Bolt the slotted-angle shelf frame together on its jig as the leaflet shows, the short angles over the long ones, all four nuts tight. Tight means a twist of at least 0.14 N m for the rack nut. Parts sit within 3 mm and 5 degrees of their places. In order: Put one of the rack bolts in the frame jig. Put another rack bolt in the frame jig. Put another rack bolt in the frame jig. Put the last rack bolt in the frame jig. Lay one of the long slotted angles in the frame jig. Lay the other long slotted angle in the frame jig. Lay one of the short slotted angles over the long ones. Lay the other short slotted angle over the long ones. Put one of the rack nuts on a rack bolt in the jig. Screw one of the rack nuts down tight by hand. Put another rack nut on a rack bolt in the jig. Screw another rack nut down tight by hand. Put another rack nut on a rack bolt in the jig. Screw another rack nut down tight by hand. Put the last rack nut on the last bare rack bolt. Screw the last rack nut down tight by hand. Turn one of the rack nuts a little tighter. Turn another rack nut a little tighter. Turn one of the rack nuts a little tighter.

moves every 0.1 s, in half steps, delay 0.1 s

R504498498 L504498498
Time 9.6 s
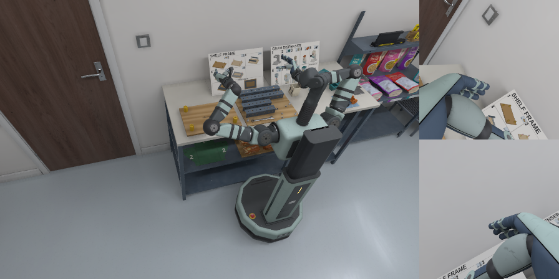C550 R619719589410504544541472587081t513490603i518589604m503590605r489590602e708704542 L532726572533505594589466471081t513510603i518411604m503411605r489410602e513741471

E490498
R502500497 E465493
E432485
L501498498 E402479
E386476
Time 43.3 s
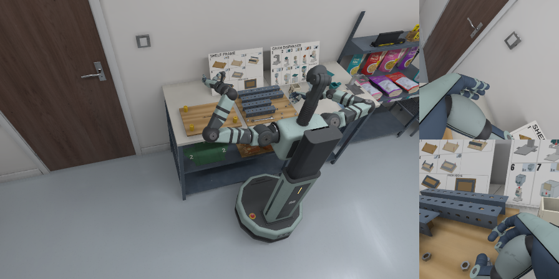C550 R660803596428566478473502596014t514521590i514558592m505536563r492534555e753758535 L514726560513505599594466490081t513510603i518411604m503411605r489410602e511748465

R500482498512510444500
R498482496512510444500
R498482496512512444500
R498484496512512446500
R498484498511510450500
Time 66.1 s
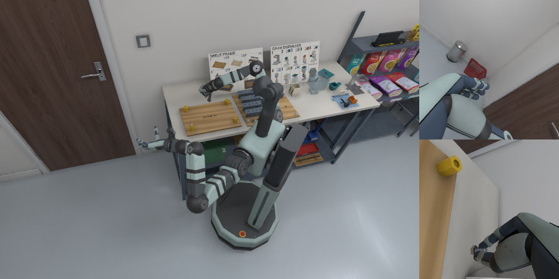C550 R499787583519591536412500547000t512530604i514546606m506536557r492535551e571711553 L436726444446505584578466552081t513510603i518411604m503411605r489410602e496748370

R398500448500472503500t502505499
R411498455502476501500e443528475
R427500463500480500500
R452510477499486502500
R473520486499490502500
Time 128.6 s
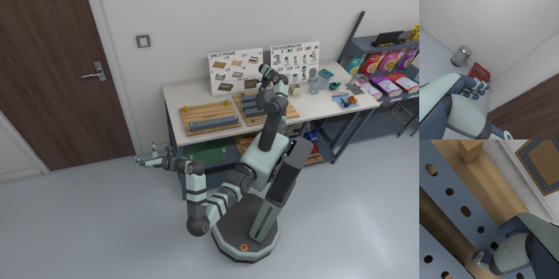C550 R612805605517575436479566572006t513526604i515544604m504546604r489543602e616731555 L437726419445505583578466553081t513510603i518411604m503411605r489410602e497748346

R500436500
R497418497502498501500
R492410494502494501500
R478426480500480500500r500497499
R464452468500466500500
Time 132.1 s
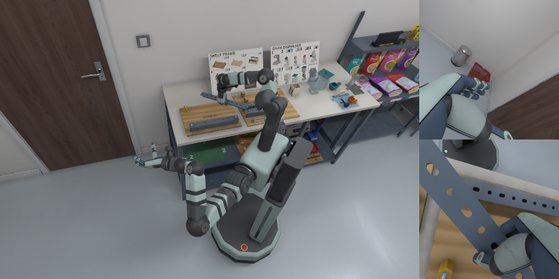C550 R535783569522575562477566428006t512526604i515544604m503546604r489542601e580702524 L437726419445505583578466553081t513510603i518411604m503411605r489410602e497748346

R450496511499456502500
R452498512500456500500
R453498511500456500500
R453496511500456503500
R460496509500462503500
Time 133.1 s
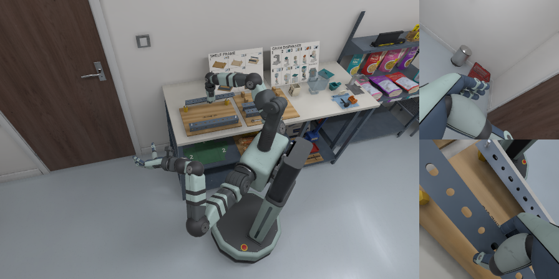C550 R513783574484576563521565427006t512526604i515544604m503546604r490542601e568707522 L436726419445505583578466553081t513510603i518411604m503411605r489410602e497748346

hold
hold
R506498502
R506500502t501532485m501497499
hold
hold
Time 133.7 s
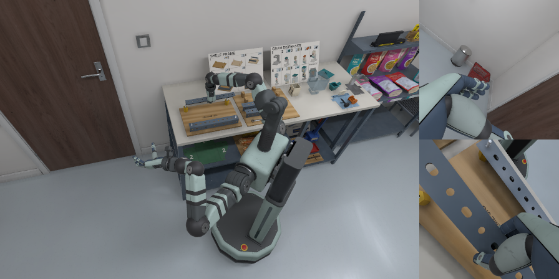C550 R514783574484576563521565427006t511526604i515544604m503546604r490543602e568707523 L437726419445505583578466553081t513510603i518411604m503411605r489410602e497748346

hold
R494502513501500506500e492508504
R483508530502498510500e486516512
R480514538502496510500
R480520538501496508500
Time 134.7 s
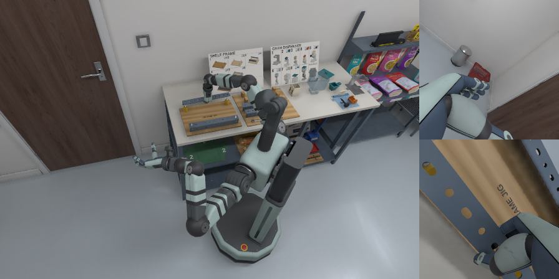C550 R507794585476573564517568429006t511527604i515544604m503547604r489543602e563716529 L437726419445505583578466553081t513510603i518411604m503411605r489410602e497748346

R505522494
R505512494
hold
hold
hold
R503502500499500502500
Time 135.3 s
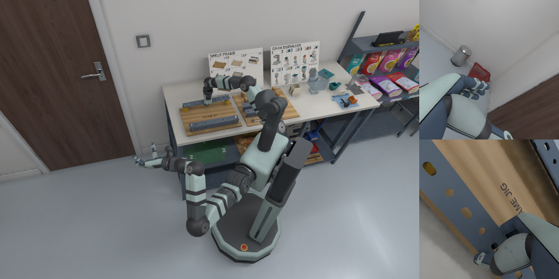C550 R508798584476573564517568429006t511527604i515544604m503547604r489543602e562717530 L437726419445505583578466553081t513510603i518411604m503411605r489410602e497748346

R503508500t505532484
R503512500499500502500
R503512500
R503514500
R503514500
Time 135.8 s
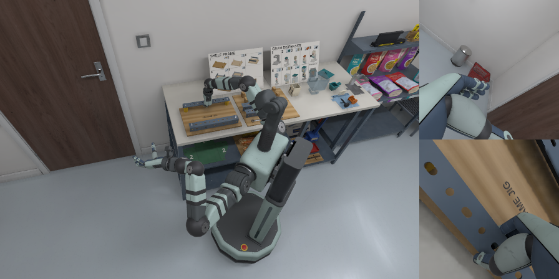C550 R507802585476573563517568428006t511527604i515544604m503547604r490543601e562719531 L437726419445505583578466553081t513510603i518411604m503411605r489410602e497748346

R504508498
hold
hold
R501498498t502517494i501493498m500498500r500498499
R501498498498500499500t500499500i500499500m500499500r500499500
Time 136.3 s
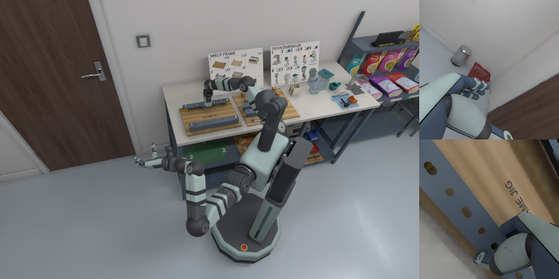C550 R507803584476573563517568428007t511526604i515544604m503546604r489543601e561719531 L437726419445505583578466553081t513510603i518411604m503411605r489410602e497748346

R503496497498502496500i500501500m500501500r500501500
R503494497498502496500
R504494495498502493500t500501500i500502500m500502500r500502500
R504494495498500493500t500500499m500502500r500502500
R504494495497500495500t500497499i499506500m500506500r500506500
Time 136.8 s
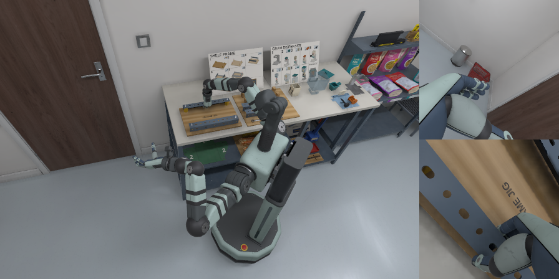C550 R508803584480575563519566427012t511523605i515546604m503548605r489544601e560720531 L437726419445505583578466553081t513510603i518411604m503411605r489410602e497748346

R504496495497502495500t501494499i500512500m500510500r500512500
R504498495497502495500t501491500i501517500m500512501r500516501
R504496495498500496500t501489500i502517501m500513501
R505494491t501494501i502509501r500510500
R508488483t500498500r500507500
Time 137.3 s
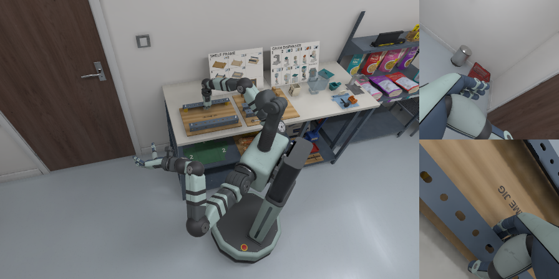C550 R508802583483577561521563425038t512513604i516565605m503562605r489560602e559721530 L437726419445505583578466553081t513510603i518411604m503411605r489410602e497748346

R510484475t500501500i501500500
R511478473
R509470479
R506460487
R505454494
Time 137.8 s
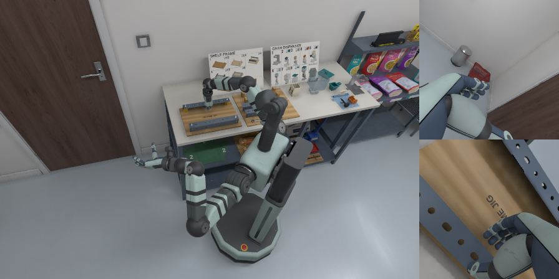C550 R510796577483577561521563426041t513513604i517566605m503565605r489566602e561715526 L437726419445505583578466553081t513510603i518411604m503411605r489410602e497748346

R504456498
R503472500
hold
hold
hold
hold
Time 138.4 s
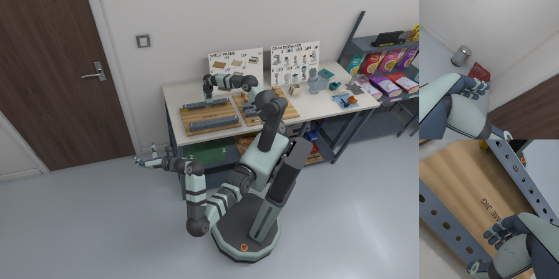C550 R510789576483577561521563425041t513513604i517566605m503565605r489566602e563712524 L437726419445505583578466553081t513510603i518411604m503411605r489410602e497748346

R509484502500506500500
R516470503500514500500
R526476506500528500500
R538492507500542500500
R547498509500552500500
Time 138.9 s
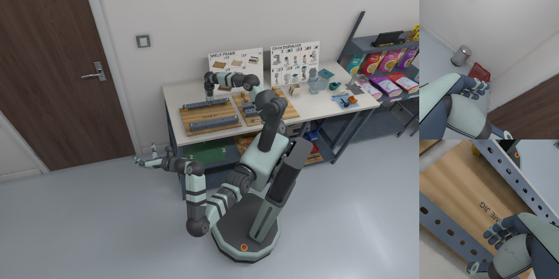C550 R515785577496577563506563423041t513513604i517566605m503565605r489566602e566710524 L437726419445505583578466553081t513510603i518411604m503411605r489410602e497748346

R552498511500558500500
R555500511500560500500
R555500511500560500500
R557500512501562498500e525500523
R556498514501560498500
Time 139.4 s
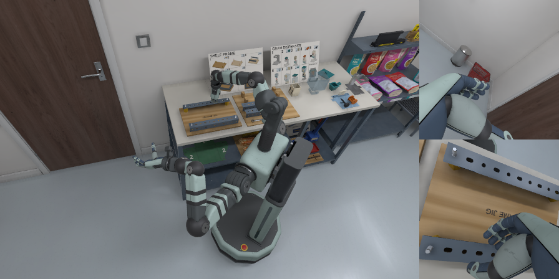C550 R530785580530577556464563432041t513513604i517566605m503565605r489566602e573708528 L437726419445505583578466553081t513510603i518411604m503411605r489410602e497748346

R554498513500560500500
R556500514500560500500
R556500514500560500500
R557498515500560500500
R557498515498560499500
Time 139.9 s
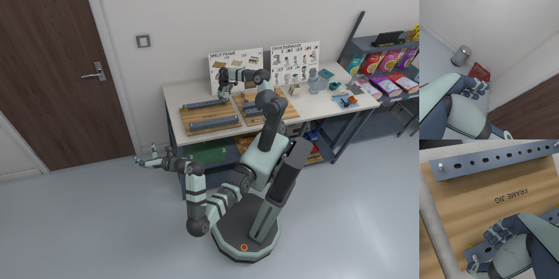C550 R544785583553577534435563458041t513513604i517566605m503565605r489566602e580708532 L437726419445505583578466553081t513510603i518411604m503411605r489410602e497748346

R557500515498562499500
R557500515500560500500
R560498515500560500500
R560498515500560500500
R559498516501560498500
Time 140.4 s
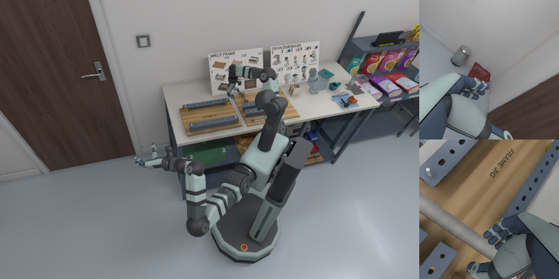C550 R561785586563578496422563503041t513513604i517566605m503565605r489566602e591709538 L437726419445505583578466553081t513510603i518411604m503411605r489410602e497748346

R560500515501560498500
R560500515500560500500
R561500513500560500500e543514520
R561498513500560500500
R561498513500558500500
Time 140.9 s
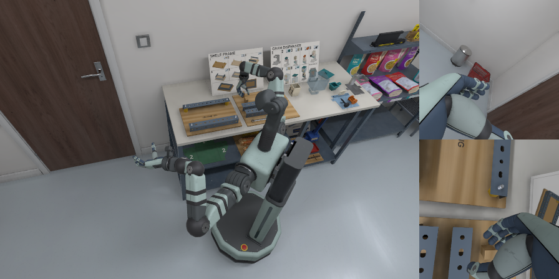C550 R575785588553578465434563541041t513513604i517566605m503565605r489566602e600711541 L437726419445505583578466553081t513510603i518411604m503411605r489410602e497748346

R561498513501558498500
R561498513501560498500
R562500512500558500500
R557504510500552500500
R545510508500544500500
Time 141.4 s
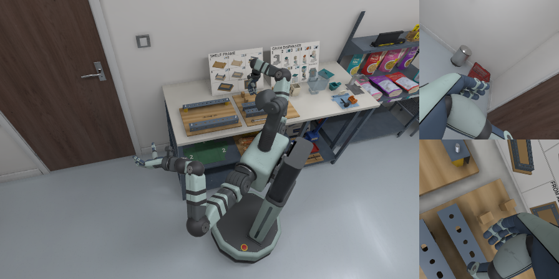C550 R591785591527578443465563569041t513513604i517566605m503565605r489566602e612713543 L437726419445505584578466553081t513510603i518411604m503411605r489410602e497748346

R530526504500528500500
R517538501501514498500
R506528499
R500510500500502500500
R500500497
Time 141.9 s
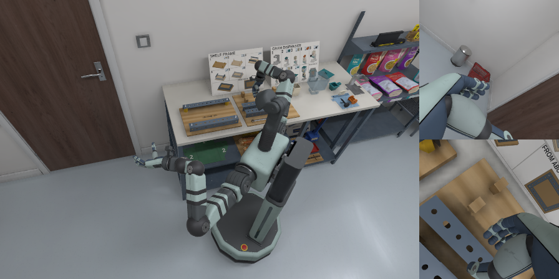C550 R596791593516578439480563575041t513513604i517566605m503565605r489566602e620717545 L437726419445505583578466553081t513510603i518411604m503411605r489410602e497748346

hold
R501500498
R501516498500498500500
R503532497
R502540494500498500500
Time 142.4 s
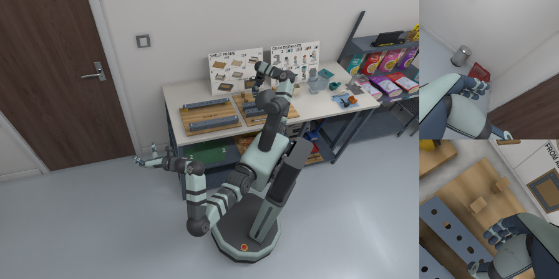C550 R596795592516577439479563575041t513513604i517566605m503565605r489566602e620719546 L437726419445505583578466553081t513510603i518411604m503411605r489410602e497748346

R503540493
R505536484
R507526475e504484485
R508518471e486458473
R508510471e479458472
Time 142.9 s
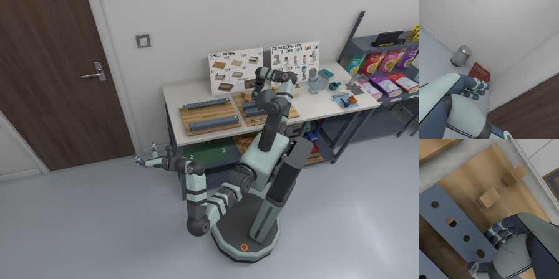C550 R597803589516577439479563574041t513513604i517566605m503565605r489566602e623720546 L437726419445505583578466553081t513510603i518411604m503411605r489410602e497748346

R505506481e487478484
hold
R503500500
hold
Rt500502500i500498500m500498500r500498500
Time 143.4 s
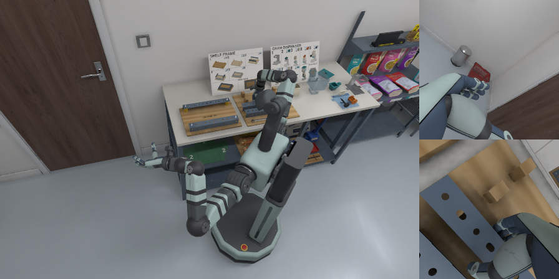C550 R598805586516577439479563575041t513513604i517566605m503565605r489566602e621715542 L437726419445505583578466553081t513510603i518411604m503411605r489410602e497748346

R503500497t500505500i500495500m500495500r500495500
R503502497498500499500t500505500m500495500e492496501
R504502495t500505500i500495500m500494500r500495500e487494500
R501502496t500504500i500495500m500494500r500495500e488494498
R501502496499500502500t500504500i500495500m500494500r500495500e493498499
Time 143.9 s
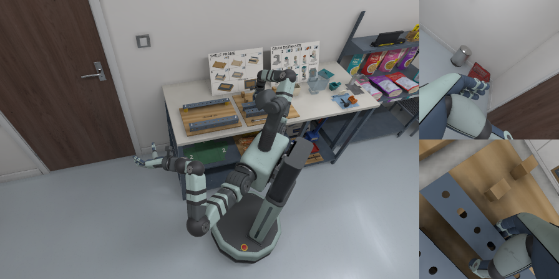C550 R598805585517577438479564574028t513518604i517560605m503558606r489559602e619714542 L437726419445505583578466553081t513510603i518411604m503411605r489410602e497748346

R504504495497500500500t500504500i500495500m500494500r500495500e496502502
R504504495t500504500i500495500m500494500r500495500
R502504494498500499500t500504500i500495500m500494500r500495500
Rt500504500i500495500m500494500r500495500
R501502496t500504500i500495500m500494500r500495500
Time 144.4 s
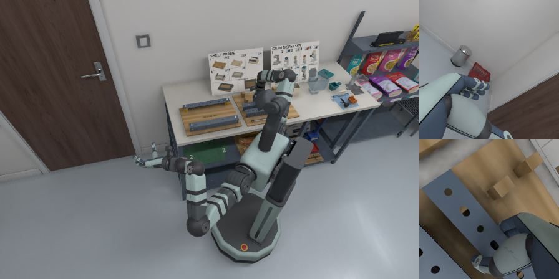C550 R598806584517576437479565573015t513524604i517552605m503549606r489552602e619714542 L437726419445505583578466553081t513510603i518411604m503411605r489410602e497748346

Rt500504500i500495500m500494500r500495500
Rt500504500i500501500m500499499r500495500
Rt501511497i500495498m500497498r500494500
Rt502522491i500489495m501494496
Rt503530486i499484493m501490495
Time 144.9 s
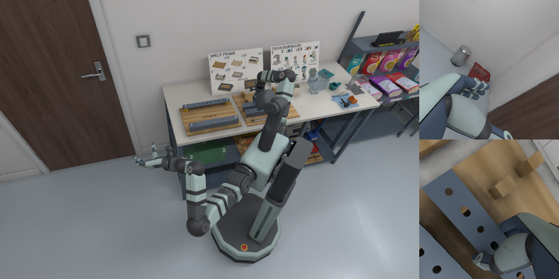C550 R598806584517576437479565573009t513526605i517548605m503547606r489545602e619714542 L437726419445505583578466553081t513510603i518411604m503411605r489410602e497748346

Rt503528487i499488495
Ri500491496m500489494r501495498
Rm500489495
Ri501492497
hold
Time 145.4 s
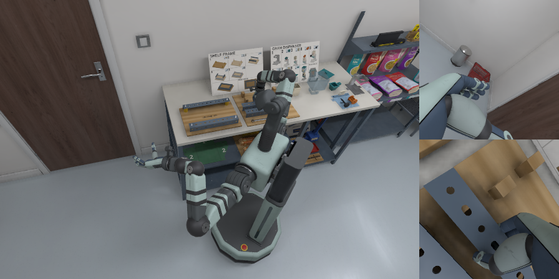C550 R598806584517576437479565573005t514528604i517544603m502546605r490543602e619714542 L437726419445505583578466553081t513510603i518411604m503411605r489410602e497748346

hold
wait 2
R501488498
R501474498
R501454498
R498434499
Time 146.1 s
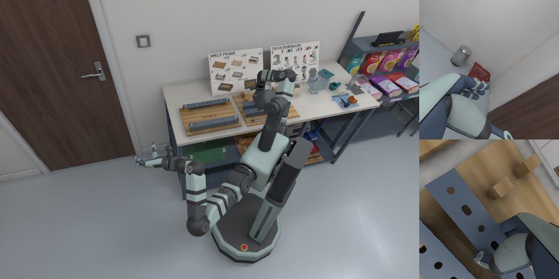C550 R598803584517576437479565573005t514527604i517544603m502546605r490542602e619713541 L437726419445505583578466553081t513510603i518411604m503411605r489410602e497748346

R497418497e472462465
R493410497499494502500t501528487i500493498e459456459
R478428490498482499500
R460454483498468499500
R448478479500460500500
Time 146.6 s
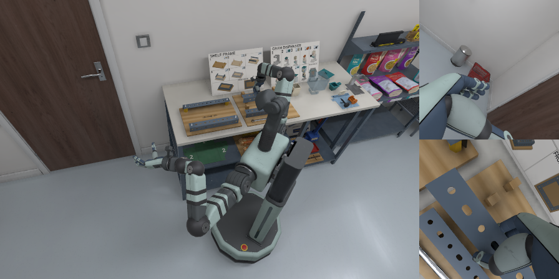C550 R593783582525575439470566569006t513527604i518545603m502546605r490542602e609702531 L437726419445505583578466553081t513510603i518411604m503411605r489410602e497748346

R445492479499456502500
R446498477499456502500
R446498477500456500500
R446498477502458501500
R446498477502458501500
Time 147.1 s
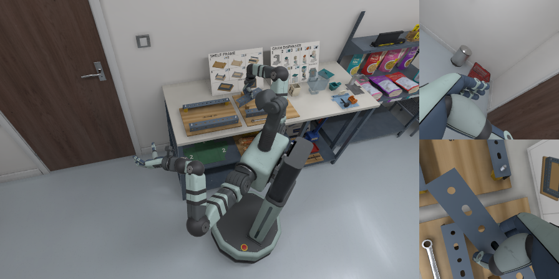C550 R580783577546575452447566554006t513527604i518545603m502546605r490542602e602700529 L437726419445505583578466553081t513510603i518411604m503411605r489410602e497748346

R446498477499456502500
R448498476499456502500
R448496476500458500500t501528486r501496498
R446496475500458500500
R448498476499458502500
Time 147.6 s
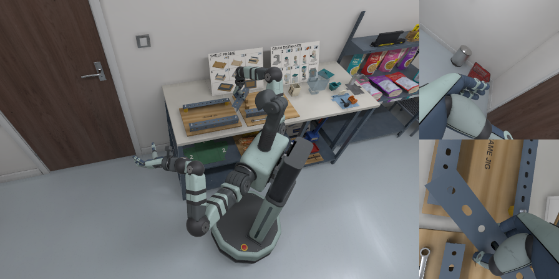C550 R566783572561575474431566528006t513527604i518545603m502546605r490542602e593699525 L437726419445505583578466553081t513510603i518411604m503411605r489410602e497748346

R449498477499458502500
R449498477502456501500
R448498476502456501500
R449498477499458502500
R451496478499458502500
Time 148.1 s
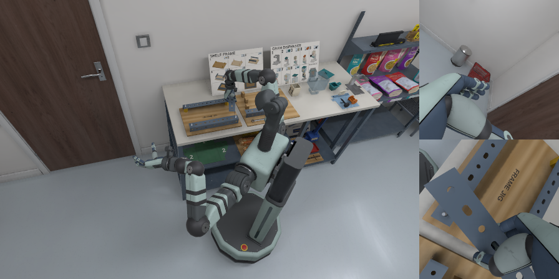C550 R551783566566575500425566498005t513527603i518545603m502546605r490542602e583699520 L437726419445505583578466553081t513510603i518411604m503411605r489410602e497748346

R459498480500464500500
R470498483500472500500
R483498492499484502500
hold
R503498500
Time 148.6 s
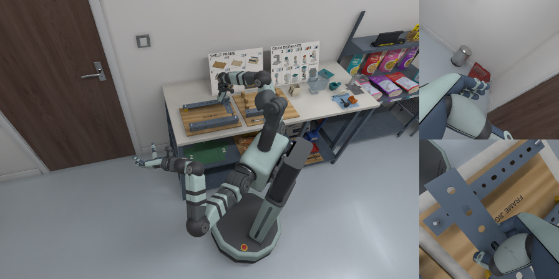C550 R542783563564575516428566479005t513527603i518545603m502546605r490542602e577700517 L437726419445505583578466553081t513510603i518411604m503411605r489410602e497748346

hold
hold
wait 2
R503498503i499493498m502490495
hold
R503498500
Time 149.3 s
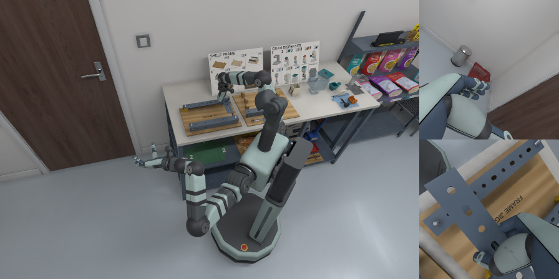C550 R542783563564575516428566479006t513527603i518545604m503546605r490542602e578700517 L437726419445505583578466553081t513510603i518411604m503411605r489410602e497748346

hold
hold
R518504509505498504500
R535510520511494506500
R546516526512492507500
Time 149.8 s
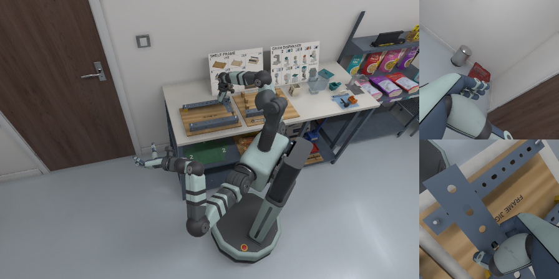C550 R544783564563576517427565480006t513527603i517545604m504546605r490542602e578699517 L436726419445505583578466553081t513510603i518411604m503411605r489410602e497748346

R547520525511494509500
R538530520506496505500
R527536514503498503500e507508523
R517540508
R509538502
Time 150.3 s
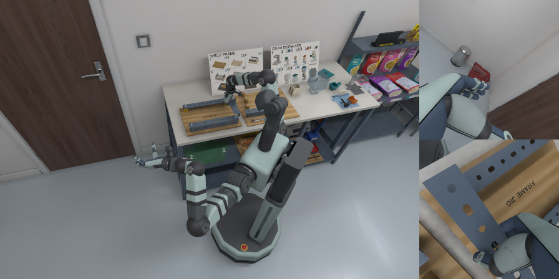C550 R554792570558577526425563481006t513527603i517545604m504546605r490542602e583699520 L437726419445505583578466553081t513510603i518411604m503411605r489410602e497748346

R501532498
R498524496
R498512499
hold
hold
